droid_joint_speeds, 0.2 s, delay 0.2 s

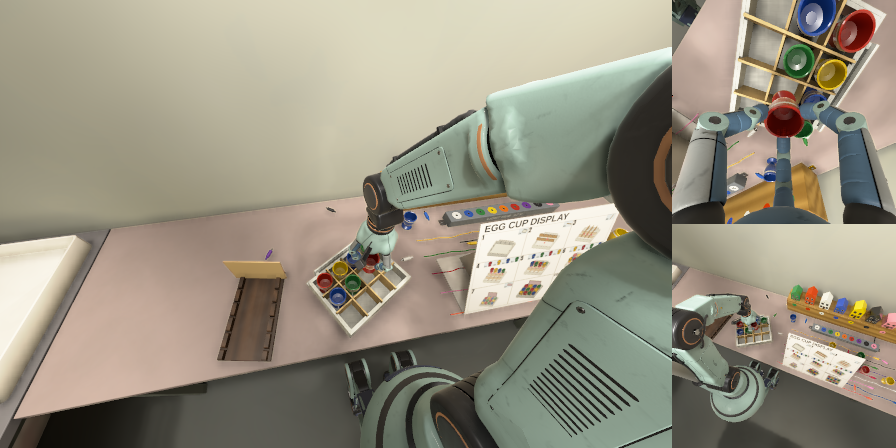R joints -9 2 132 -3 37 -8, 312 50 146, 0 0 -100, 94 33 0, 39, tips 0 -27 146, 25 14 146, -23 13 146. Torso joints 246. Base. Camera 47 197 685, 59 -11 -80, -18 -98 0

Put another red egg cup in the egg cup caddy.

[0.00, 0.01, 0.01, 0.00, -0.02, 0.00, 0.83, 0.000, 0.000, 0.000, 0.000, 0.000, 0.000, 0.000, 0.000, 0.000, 0.000, 0.000, 0.000, 0.00]
